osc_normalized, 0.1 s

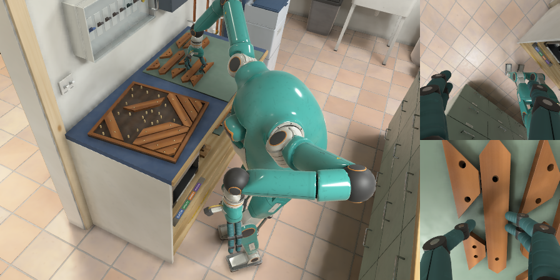R 155 -699 38, 1 -2 -100, 77 -63 2, 50, tips 0 -33 145, 12 34 147, -12 34 147. L 301 415 224, 0 -1 -100, 0 -100 1, 126, tips 0 75 145, 12 -74 147, -12 -74 147. Base. Camera 557 956 1209, -21 -67 -71, -97 24 6

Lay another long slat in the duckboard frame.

[0.023, -0.016, -0.003, 0.008, -0.001, 0.000, 0.25, 0.000, 0.000, 0.000, 0.000, 0.000, 0.000, 0.000, 0.000, 0.000, 0.000, 0.000, 0.000, 0.000, 0.000, 0.000, -1.00, 0.000, 0.000, 0.000, 0.000, 0.000, 0.000, 0.000, 0.000, 0.000, 0.000, 0.000, 0.000]
